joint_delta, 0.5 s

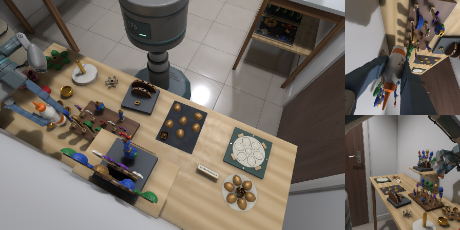R joints 4 53 72 -134 -68 69, 709 125 219, -1 67 -74, -100 7 7, 34. Torso joints 244. Base. Camera 772 521 699, -40 -20 -89, -49 87 3

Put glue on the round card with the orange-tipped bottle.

R513556392467458476494 B500500500
